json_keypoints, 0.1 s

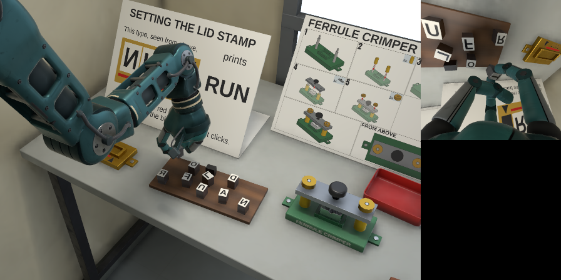R 480 46 67, 9 31 -95, 18 93 33, 26, tips 0 30 106, 15 9 153, -14 8 153. Camera -122 -456 779, 62 43 -66, 56 -83 -1
{"arm": {"points": [468.7, 8.7, 180.9, 475.6, 25.0, 60.0, 483.9, 67.7, 75.0], "thumb": [0.0, 29.9, 106.4], "index": [15.0, 8.7, 152.9], "middle": [-14.4, 8.3, 153.0]}}

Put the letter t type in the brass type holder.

{"arm": {"points": [449.2, 53.9, 191.0, 469.8, 69.4, 72.8, 480.6, 97.4, 82.5], "thumb": [0.0, 29.8, 106.5], "index": [5.1, 2.7, 147.6], "middle": [-4.1, 2.7, 147.7]}}
